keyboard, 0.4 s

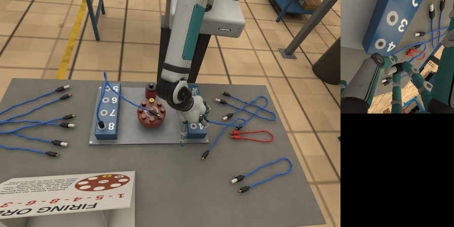R 185 599 373, 53 83 17, 82 -45 -36, 23, tips 0 -12 147, 113 -37 129, 11 14 149, -18 22 149, -113 -37 129. Base. Camera 1537, 10 84 54, 99 -12 0

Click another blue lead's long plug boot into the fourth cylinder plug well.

> a11 f16 w13 k8 e8 l9 x5
